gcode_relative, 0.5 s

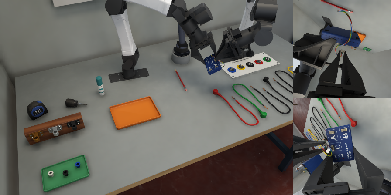R 256 24 160, 20 57 -80, -24 -76 -61, 54. L 293 33 194, -29 -80 -52, 95 -18 -24, 10. Camera 1023 -448 751, -71 17 -68, 26 97 -2

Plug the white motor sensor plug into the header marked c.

T1 G91 G1 X0.8 Y-2.2 Z-0.8 A0.1 B0.8 C-1.9 S44.3
T2 G91 G1 X-8.2 Y-3.3 Z-5.2 A-0.2 B0.5 C-1.5 S6.9
